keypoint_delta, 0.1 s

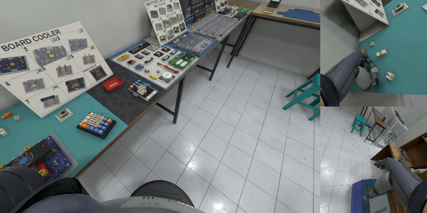R 701 329 -127, 0 100 0, 92 0 39, 96, tips 15 -12 123, 21 106 124, 4 106 125, -13 107 122, -28 104 102. L -736 487 221, 0 100 0, -32 0 -95, 5, tips 17 -31 106, 18 -59 108, 7 -43 74, -10 -40 66, -21 -39 59. Base. Camera 1336, 0 78 62, 100 0 0

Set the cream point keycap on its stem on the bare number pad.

R500500500 L500500500502500505498500495t501496499i501504499m500500497r500500497l501500497 B500500500
